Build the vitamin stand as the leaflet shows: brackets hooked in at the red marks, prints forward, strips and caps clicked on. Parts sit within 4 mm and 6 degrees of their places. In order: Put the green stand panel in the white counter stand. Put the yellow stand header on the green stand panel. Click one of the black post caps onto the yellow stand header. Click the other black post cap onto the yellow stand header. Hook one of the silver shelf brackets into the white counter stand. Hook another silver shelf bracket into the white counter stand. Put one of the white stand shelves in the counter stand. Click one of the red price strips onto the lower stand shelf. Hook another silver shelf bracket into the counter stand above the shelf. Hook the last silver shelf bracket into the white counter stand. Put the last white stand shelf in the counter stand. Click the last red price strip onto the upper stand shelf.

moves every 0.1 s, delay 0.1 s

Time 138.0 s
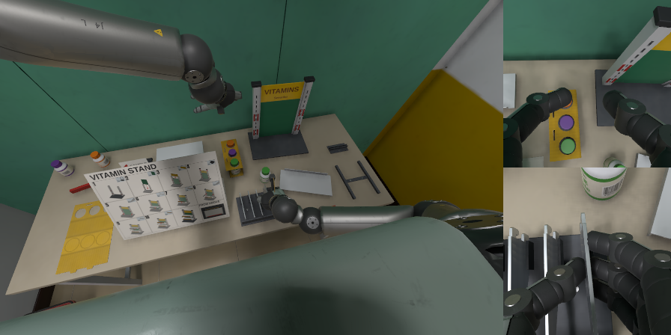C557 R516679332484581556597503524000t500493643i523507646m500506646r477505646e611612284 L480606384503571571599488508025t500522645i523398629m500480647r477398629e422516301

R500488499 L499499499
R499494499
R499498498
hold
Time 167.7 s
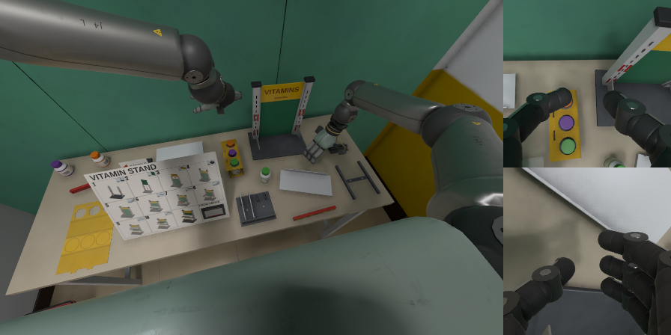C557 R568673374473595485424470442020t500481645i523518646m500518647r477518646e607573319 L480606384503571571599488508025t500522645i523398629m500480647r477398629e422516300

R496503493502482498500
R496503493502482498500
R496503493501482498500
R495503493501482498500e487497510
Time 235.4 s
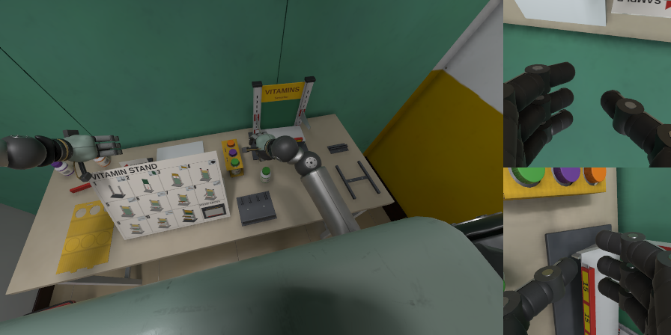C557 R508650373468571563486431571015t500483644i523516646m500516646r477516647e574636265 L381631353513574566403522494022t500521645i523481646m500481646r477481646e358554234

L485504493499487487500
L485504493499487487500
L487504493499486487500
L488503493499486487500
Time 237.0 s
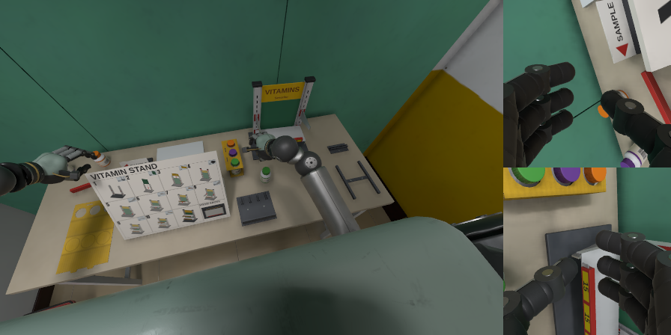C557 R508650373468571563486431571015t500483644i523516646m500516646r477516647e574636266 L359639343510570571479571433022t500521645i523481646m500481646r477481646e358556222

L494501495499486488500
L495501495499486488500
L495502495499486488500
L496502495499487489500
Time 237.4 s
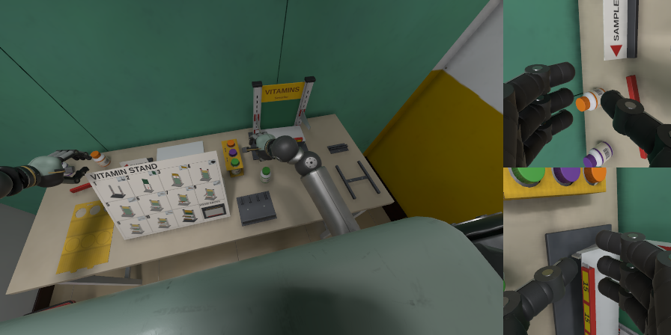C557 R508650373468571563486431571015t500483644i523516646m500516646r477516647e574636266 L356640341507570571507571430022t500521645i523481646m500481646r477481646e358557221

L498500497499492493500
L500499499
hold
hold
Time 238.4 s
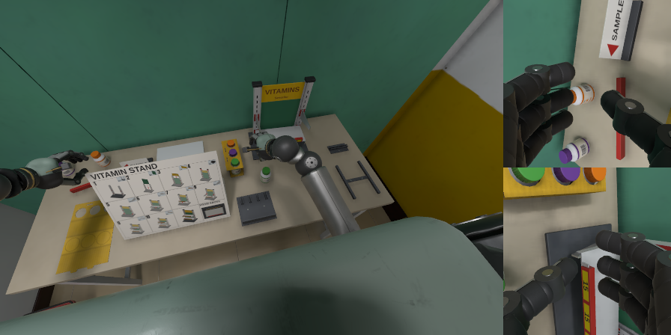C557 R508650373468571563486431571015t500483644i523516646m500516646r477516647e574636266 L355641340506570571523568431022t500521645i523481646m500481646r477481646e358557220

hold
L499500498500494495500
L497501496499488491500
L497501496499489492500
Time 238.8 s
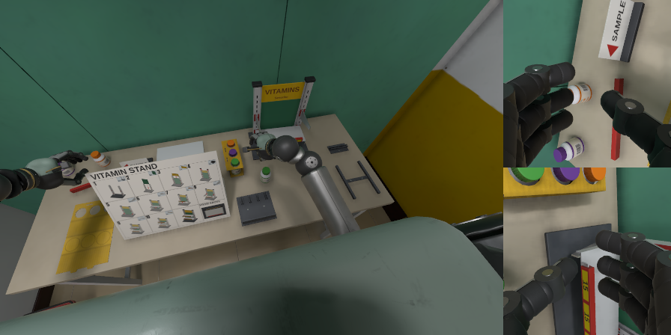C557 R508650373468571563486431571015t500483644i523516646m500516646r477516647e574636265 L354641340505570571531567432022t500521645i523481646m500481646r477481646e358557220

L498500498499493494500
L499499499500496497500
L501499499
L502499498500500500500
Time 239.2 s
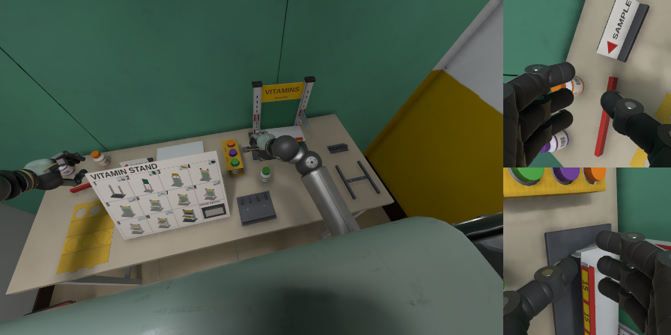C557 R508650373468571563486431571015t500483644i523516646m500516646r477516647e574636266 L353642339503570571542563435022t500521645i523481646m500481646r477481646e358557220

hold
hold
B506505500
B517514499
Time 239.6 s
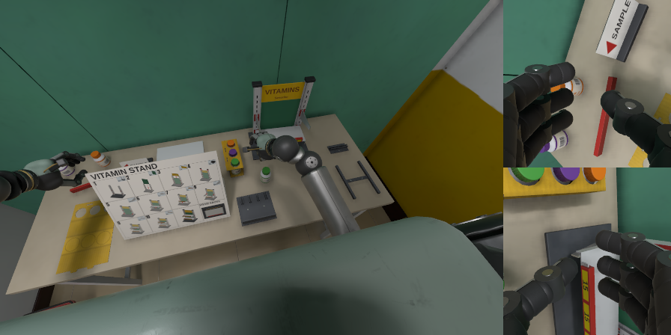C557 R508650373468571563486431571015t500483644i523516646m500516646r477516647e574636266 L353642339504570571542563435022t500521645i523481646m500481646r477481646e358557220

B529524498
R496502503 L496504504 B538531497
B543535496
B544536496
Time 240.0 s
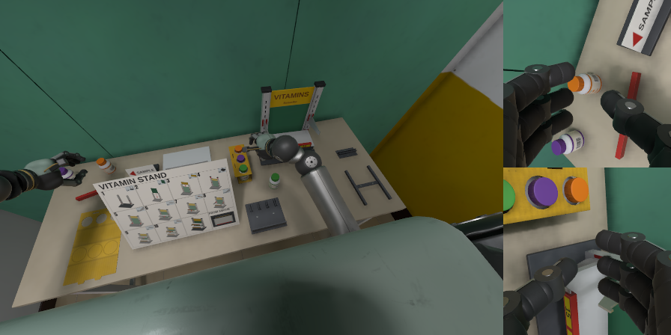C557 R508650373468571563486431571015t500483644i523516646m500516646r477516647e575636265 L352641340503570571542563435022t500521645i523481646m500481646r477481646e360557219

B541534497
B535529498
B525521498
B514512498
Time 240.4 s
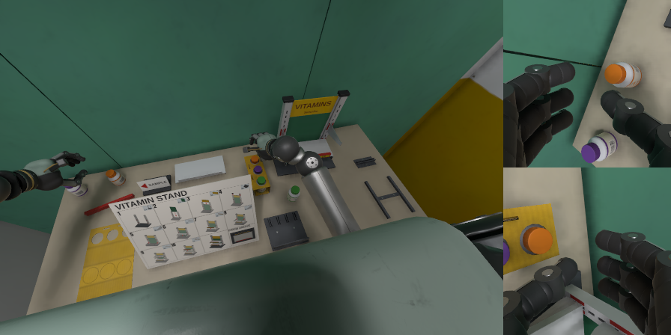C557 R509650372468571563486431571015t500483644i523516646m500516646r477516647e577636263 L354642339504571571543563435022t500521645i523481646m500481646r477481646e362557217

hold
hold
hold
hold
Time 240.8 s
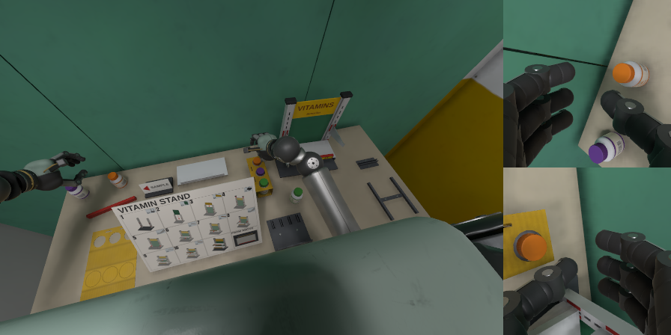C557 R509650372468571563487431571015t500483644i523516646m500516646r477516647e574636265 L353641339503570571542563435022t500521645i523481646m500481646r477481646e358557219

hold
hold
hold
hold
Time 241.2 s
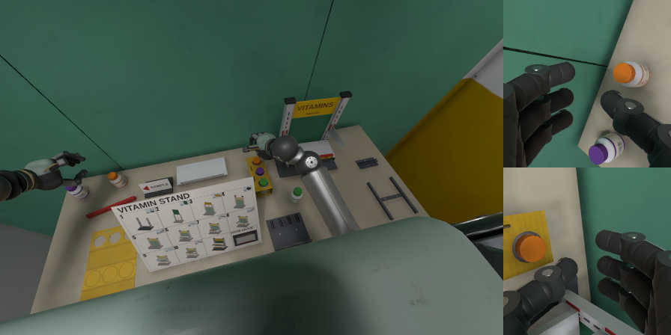C557 R508650373468571563486431571015t500483644i523516646m500516646r477516647e574636265 L353642339504571571543563435022t500521645i523481646m500481646r477481646e359557220

hold
hold
R507497498499497502500t500497500i500502500m500502500r500502500
R511496496498494503500
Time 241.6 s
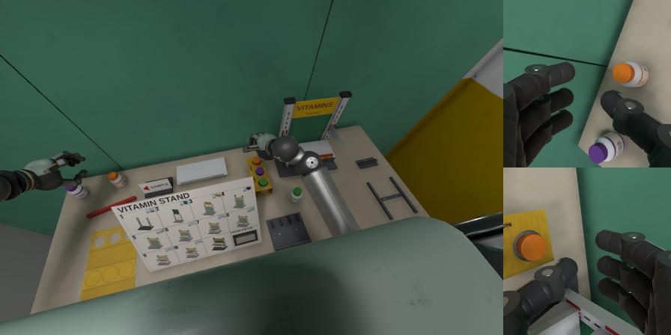C557 R509650373467571563486431571016t500483645i523516646m500516646r477516647e574636266 L353642339503570571542563435022t500521645i523481646m500481646r477481646e358557220

R508496493495493503500
R503496491493493502500e466497522
R498498489492493501500e498492537
R489500491491495499500e531487548
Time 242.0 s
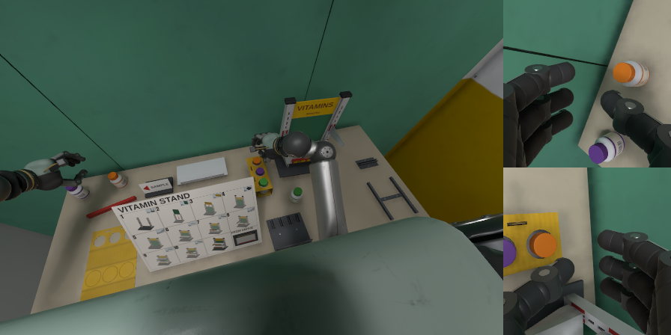C557 R511649369458573554481435574020t500480645i523518646m500518646r477518647e559637267 L353642339504570571543563435022t500521645i523481646m500481646r477481646e359557220

R478502492489497498500e551477559
R471505491489498497500e548467564
R463507491488500495500e527460568
R456509492489501495500e500459564
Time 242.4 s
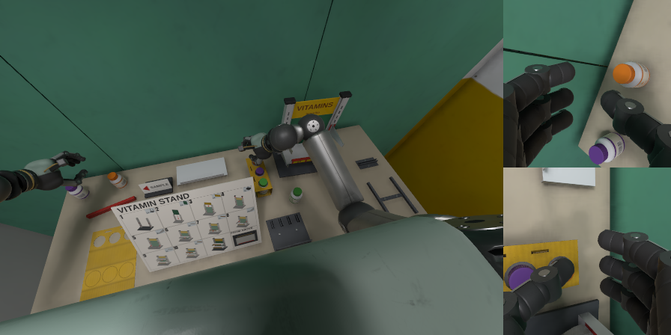C557 R498650365459582540475448582020t500480645i523518646m500518646r477518647e575628289 L353642339503570571542563435022t500521645i523481646m500481646r477481646e358557220

R452509493490502494500e479461557
R452510493491503493500e464464547
R452510494492503493500e456466537
R453512495494503494500e452467529
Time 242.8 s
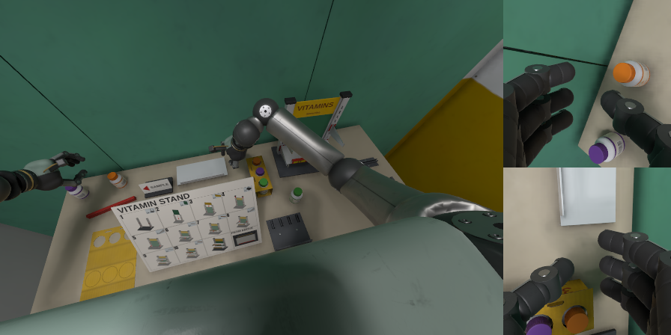C557 R477655361468591528473463589020t500480645i523518646m500518646r477518647e568611313 L353642339504570571543563435022t500521645i523481646m500481646r477481646e359557219

R453515496496504494500e449467523
R455518496498505494500e445475512
R457522496501505493500
R463527495504505494500
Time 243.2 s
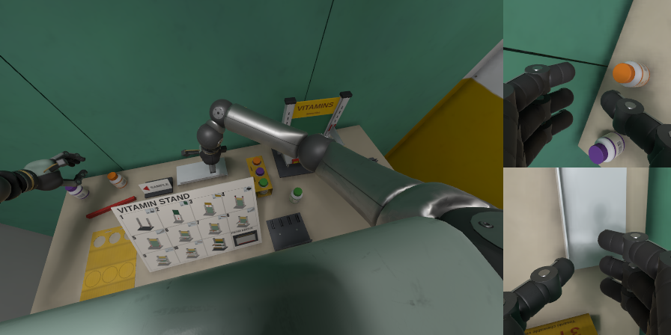C557 R456663359480595524476471593020t500480645i523518646m500518646r477518647e546598323 L353642339504570571542563435022t500521645i523481646m500481646r477481646e358557219

R476531495509504495500
R491532495513503496500
R502525496512502498500
R506514497508501499500
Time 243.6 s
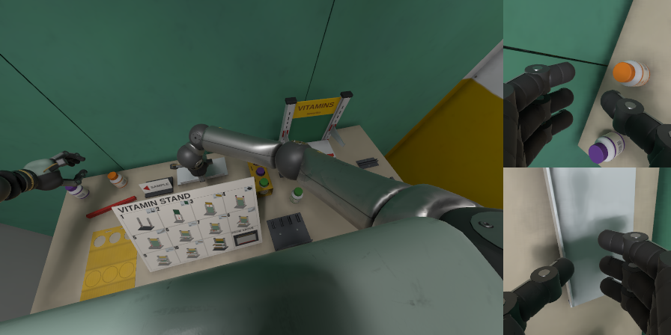C557 R447676358489592538479461589020t500480645i523518646m500518646r477518647e532599318 L354642339504570571543563435022t500521645i523481646m500481646r477481646e359557219

R505506498504500500500
hold
hold
hold
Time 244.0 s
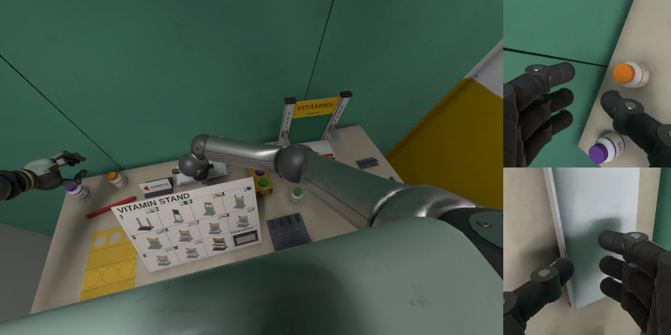C557 R447679358490590543479456587020t500480645i523518646m500518646r477518647e533601317 L353641339504570571542563435022t500521645i523481646m500481646r477481646e358557219

R500501497500499500500
R499505496500498500500
R498511496
R498516496500499500500
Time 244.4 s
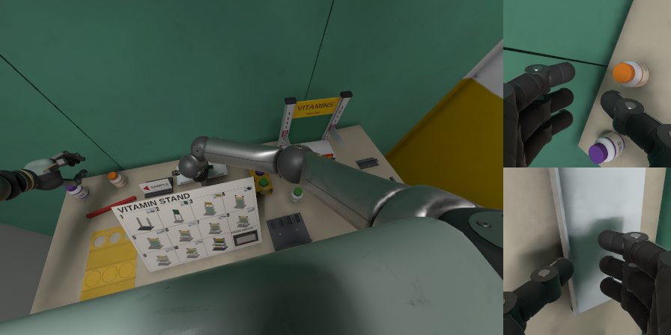C557 R446682357489590542477456587020t500480645i523518646m500518646r477518647e532602316 L353642339504570571542563435022t500521645i523481646m500481646r477481646e359557219

R499520497
R501521499
R502516499
R502511499
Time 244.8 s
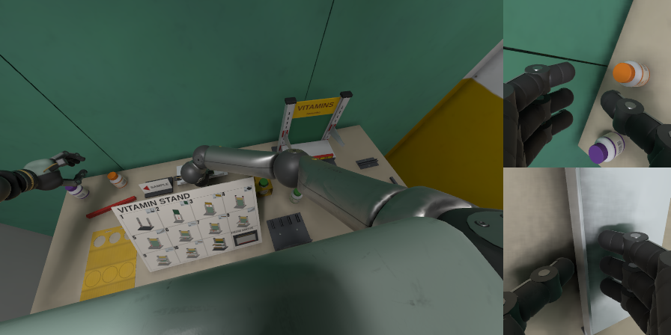C557 R446690356489590542477456587020t500480645i523518646m500518646r477518647e530603314 L353642339504570571542563435022t500521645i523481646m500481646r477481646e359557219

hold
R502504499t500498502i500500501
Rt500497502
Rt500496502
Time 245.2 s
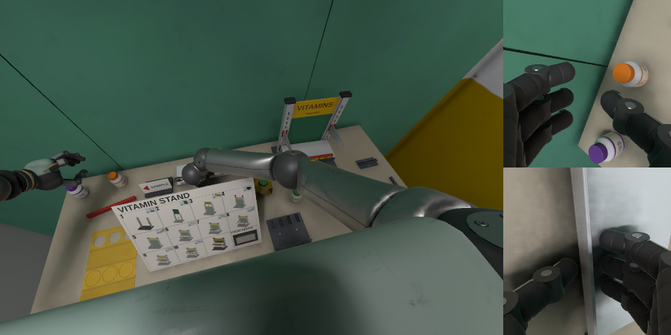C557 R445691357488590543477456587017t500483644i523519646m500518646r477518647e530603314 L353641340504570571542563435022t500521645i523481646m500481646r477481646e358557220

Rt500498502i500499500m500499500r500498500 L501501500
Rt500502501i500495500m500495500r500495500 L501506498497500501500
L501514495493499501500
Rt500503501m500495500r500494500 L502525492489498502500
Rt500504501i500495500m500495500r500494500 L503534490486498502500
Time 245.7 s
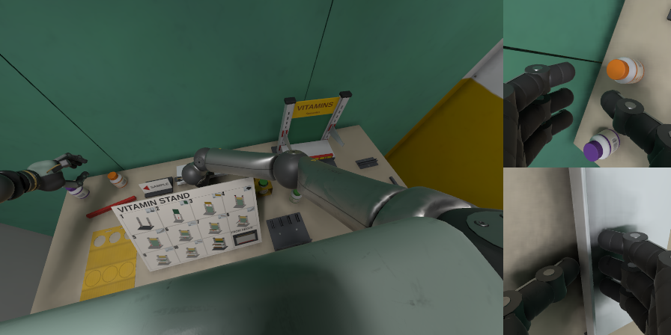C557 R445690357488590543477455587015t500484644i523517647m500517647r477516647e530603314 L353645339503574567542560432022t500521645i523481646m500481646r477481646e358557222

Rt500499500i500495500m500494500r500494499 L503538488484498502500
Ri500494500r500493499 L503539488483498503500
Ri500493499m500493499r500492499 L503539488482498503500
Ri500493499m500493499 L503538489483498503500e507512537
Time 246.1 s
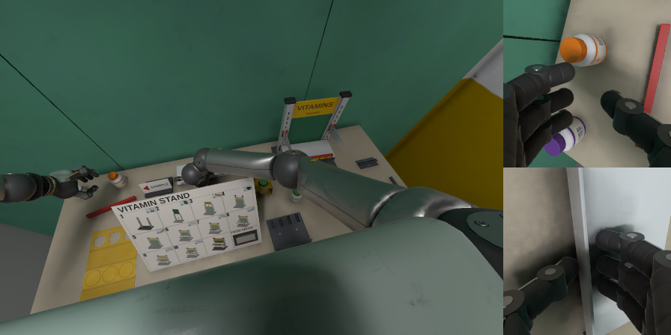C557 R445690357488589544477455586013t500484645i523516647m500515648r477514648e530603315 L354662333498587548542545421022t500521645i523481646m500481646r477481646e359561232

Ri500493499m500492499r500492499 L503539489483498503500e509511538
R503506497i500493499r500492499 L503537489484498503500
R503502497i500492499m500492499r500492499 L503528491487498503500
R503497497m500491498 L502518494492499502500
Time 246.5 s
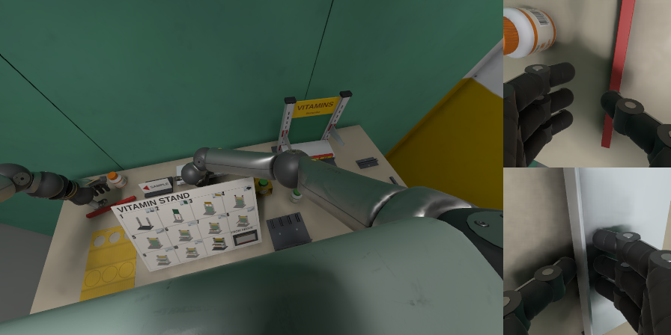C557 R445689357488589544478455586013t500482645i523514648m500513648r477512648e530603315 L354679328493597525543525413022t500521645i523481646m500481646r477481646e362566248

R502488497i500492499 L502509496496500501500
R502478497t500507498i500496498m500495498r500494498e503493504
R505470498501500502500t500509497i500497498m500497498r500496497e510493507
R512468498502500503500t500509497i500498498m500497498r500496498e520497509
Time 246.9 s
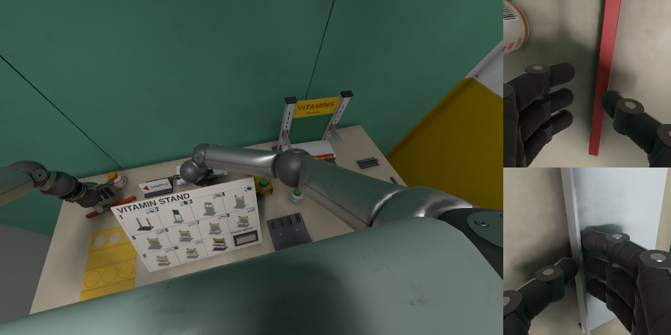C557 R446685356489590543477456587003t500484645i523505647m500505646r477505647e532603315 L355685325492598517544519412022t500521645i523481646m500481646r477481646e365569252

R523468499503500506500t500500501i500499501m500500501r500501501e536502511
R532464500504500509500t500501502e550503511
R537463500505500510500t500502502r500502501e555501508 L501498500
R537463499505501510500t500504501e554498505
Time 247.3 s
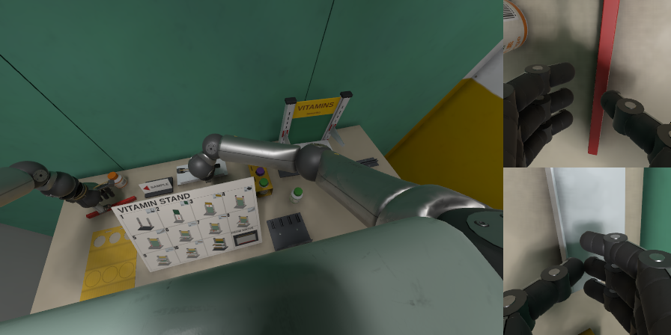C557 R455670356480586547481450584000t500488644i523504646m500505647r477503647e549603319 L355685325492598517544519412022t500521645i523481646m500481646r477481646e365569252

R538463498504502510500t500505500e552496501
R539463497504502510500t500513494i500494497m500492497r500494497e553494499
R539464497503503510500t500518490i500491496m500489495r500491496e551492497
R540465498503503510500t500510495i500496498m500492497r500496498
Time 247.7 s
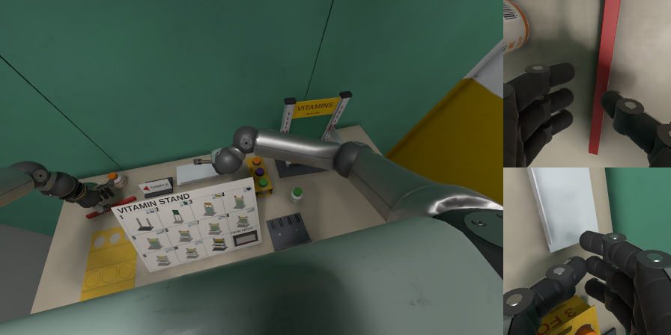C557 R470654356469579553491442581000t500492645i523503646m500506647r477503646e572602320 L355685325492598517544519412022t500521645i523481646m500481646r477481646e365569252

R541467497502504509500t500503499i500502501m500495498r500502501
R543469495501505509500t500499500i500505502m500496498r500505502
R544472494500505508500e544482487
R546475494498506506500t500500499
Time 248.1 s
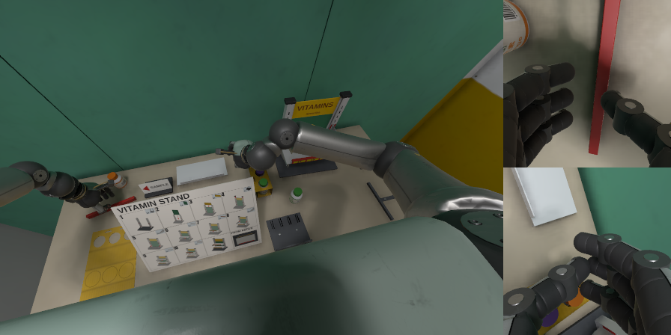C557 R488639355461572558505439579000t500493644i523500645m500507648r477500645e595598315 L355685325492598517544519412022t500521645i523481646m500481646r477481646e365569252

R548480494496506503500
R549487493495506500500
R551492494495505497500m500497499
R552496495494504495500
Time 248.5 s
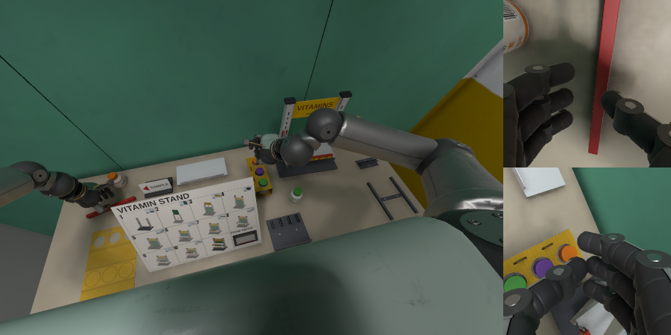C557 R512631352464573557515444581000t500492644i523502646m500506647r477502645e615585308 L354685325491598517544519412022t500521645i523481646m500481646r477481646e364569252

R552499496494502493500
R553500497495500491500
R553501499496499489500
R552501500497497489500
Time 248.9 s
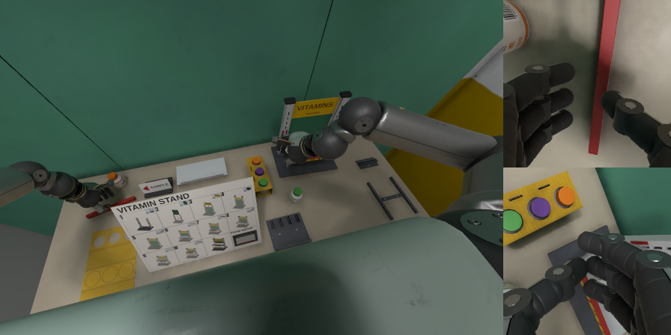C557 R532631351472580553512448585000t500492644i523502646m500506647r477502646e626577302 L354685325491598517544519412022t500521645i523481646m500481646r477481646e364569252

R551500501498496489500t500502499
R552499502498495489500
R551498503499495489500
R549498503500494489500
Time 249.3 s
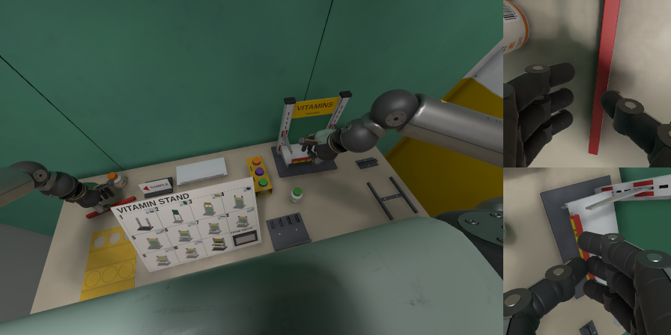C557 R555631352483586548498451587000t500492644i523502646m500506647r477502646e636565290 L354685325491598517544519412022t500521645i523481646m500481646r477481646e364569252

R538498502500495492500t500503499m500496498
R527498501500497494500
R513498500500498497500
hold
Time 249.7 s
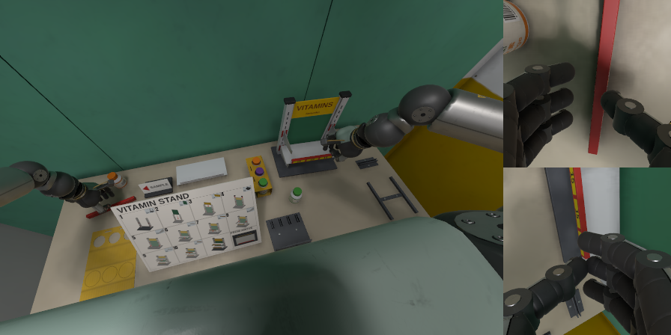C557 R572631354491588548486452586000t500492644i523502646m500506647r477502646e641555281 L354685326491598517544519412022t500521645i523481646m500481646r477481646e364569253

Rt500502499m500497499
R500500499
hold
hold
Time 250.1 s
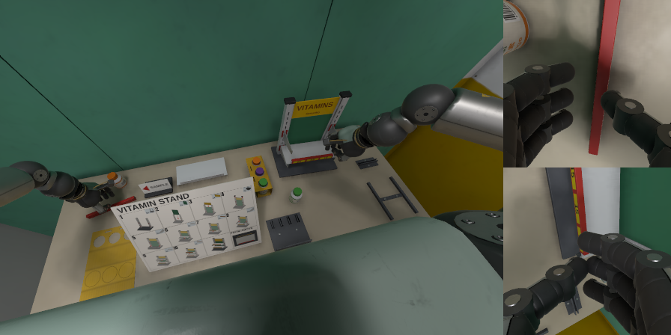C557 R573631354491588548485452586000t500492644i523502646m500506647r477502646e641555280 L354685325491598517544519412022t500521645i523481646m500481646r477481646e364569252

hold
L500500499
R499500499 L499500499
hold
R500499499
hold
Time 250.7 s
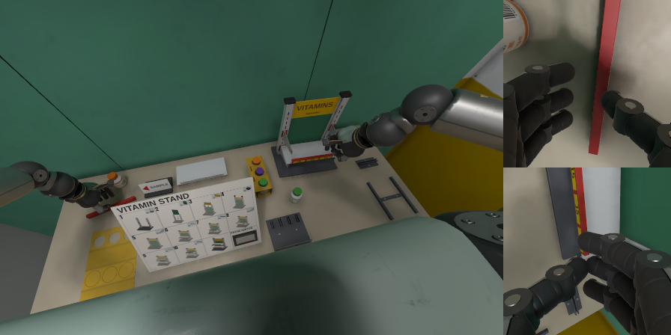C557 R572631354491588548485452586000t500492644i523502646m500506647r477502646e641555281 L354685325491598517544519412022t500521645i523481646m500481646r477481646e364569253

hold
R492503499t500501500i500502501m500498499r500502501
R481507499t500495500i500507501m500504499r500507501
R467512500t500490501i500513501m500509500r500513501e481530533
R456516501499499500500t500489501i500514501m500511500r500514501
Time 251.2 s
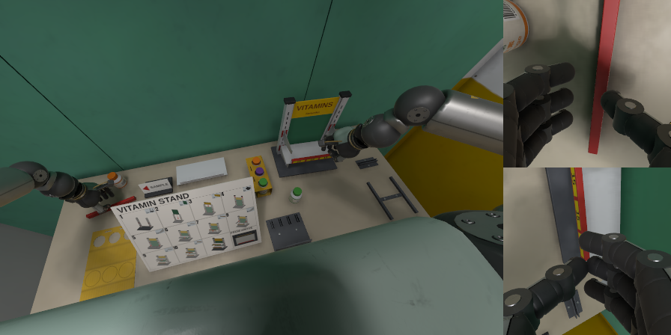C557 R568632354491588548485452586000t500491644i523504646m500507647r477504646e639559284 L354685326491598517544519412022t500521645i523481646m500481646r477481646e364569253

R451517501i500510500r500510500e467534545
R451518499e462524546
R451517499500499499500e460514546
R452517499e457507544
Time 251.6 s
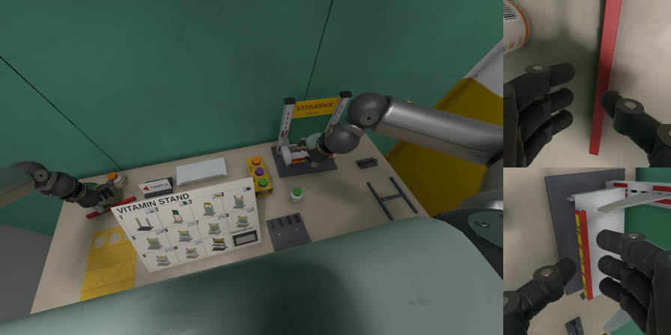C557 R548640354491588547484453586018t500481645i523517647m500517647r477517646e626572303 L354685325491598517544519412022t500521645i523481646m500481646r477481646e364569252

R451518499500499500500e454500542
R451518500499499500500e452497539
R452517501499499500500e451493535
R452517500e451501528
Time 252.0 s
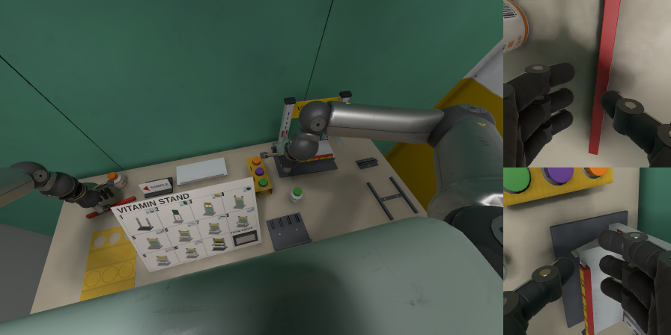C557 R526648354491588546482453587020t500480645i523518647m500518647r477518646e606573321 L354685325491598517544519412022t500521645i523481646m500481646r477481646e364569252

R453517500500499500500e451511519
R453518499e452515514
R453517500500499500500e453515510
R452517500500498500500e453513507
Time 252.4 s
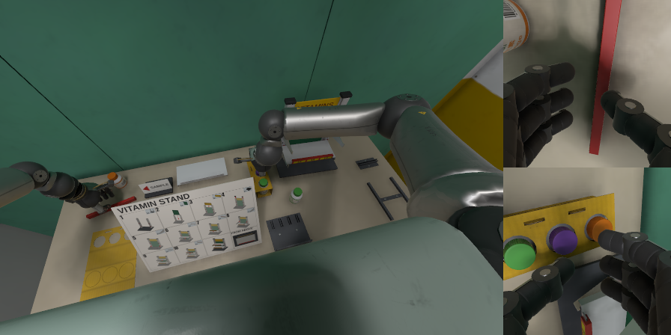C557 R505656354491589545481454587020t500480645i523518647m500518647r477518646e584576331 L354685325491598517544519412022t500521645i523481646m500481646r477481646e365569252

R453517500
R454517500500499501500
R453517500499499501500
R453517500
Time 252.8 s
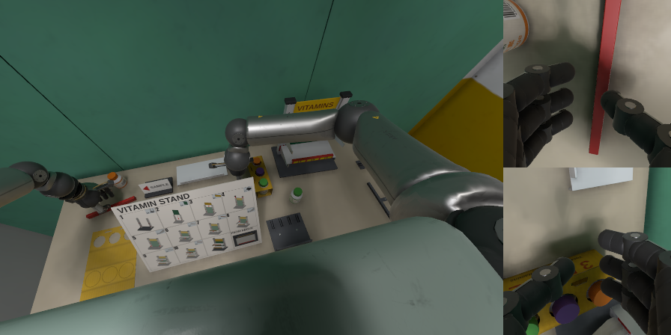C557 R483664355490589544479455587020t500480645i523518647m500518647r477518646e563582332 L354685325491598517544519412022t500521645i523481646m500481646r477481646e365569252

R453517500500499500500
R454517501500498500500
R453517500
R456515500
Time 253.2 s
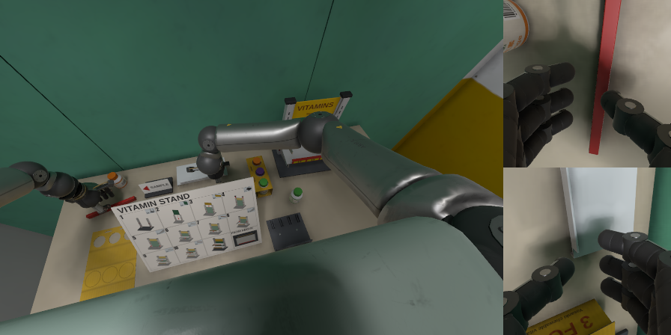C557 R461672355490590543477456587020t500480645i523518647m500518647r477518646e542587328 L355685325491598517544519412022t500521645i523481646m500481646r477481646e365569252

R465511500501499501500
R478507500
R490503500500499501500
hold
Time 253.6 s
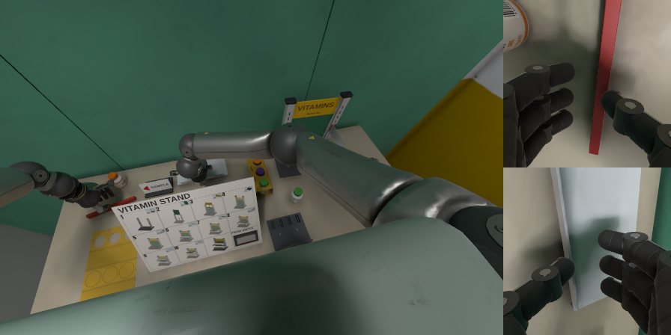C557 R445678355489590543477456587020t500480645i523518647m500518647r477518646e527589322 L355685325492598517544519412022t500521645i523481646m500481646r477481646e365569252

hold
hold
hold
R501499499
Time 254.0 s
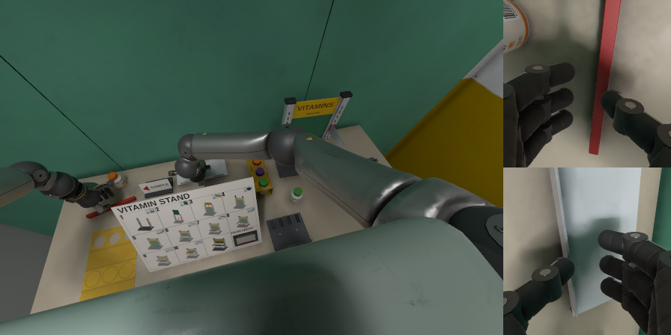C557 R444678355488590542476456587020t500480645i523518647m500518647r477518646e526589321 L355685325491598517544519412022t500521645i523481646m500481646r477481646e365569252

R501501499
R502504498
R502509498
R502515498
